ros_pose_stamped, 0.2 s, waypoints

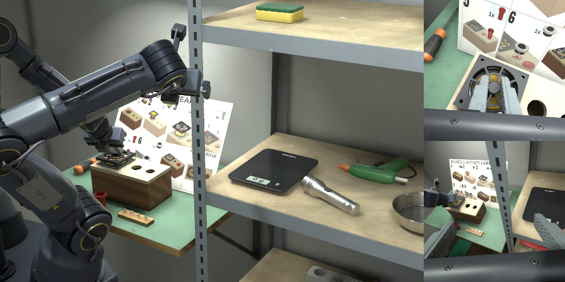R 298 -283 480, 72 48 -50, 51 -86 -9, 110. L 521 186 142, 60 29 -74, 43 -90 0, 16. Base. Camera -610 -1095 876, 72 57 -39, 62 -79 -2
right_pose: {position: {x: 0.2980, y: -0.2830, z: 0.4802}, orientation: {x: -0.840, y: -0.207, z: -0.471, w: 0.171}}
right_gripper: {position: 0.1100}
left_pose: {position: {x: 0.5213, y: 0.1862, z: 0.1421}, orientation: {x: -0.910, y: -0.208, z: -0.350, w: 0.078}}
left_gripper: {position: 0.0161}
base: {forward: 0.0000, left: 0.0000, turn_left: 0.000}

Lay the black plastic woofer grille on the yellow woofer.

right_pose: {position: {x: 0.2980, y: -0.2830, z: 0.4802}, orientation: {x: -0.840, y: -0.207, z: -0.472, w: 0.171}}
left_pose: {position: {x: 0.5214, y: 0.1867, z: 0.1381}, orientation: {x: -0.909, y: -0.212, z: -0.349, w: 0.079}}
left_gripper: {position: 0.0069}
base: {forward: 0.0001, left: 0.0000, turn_left: 0.000}
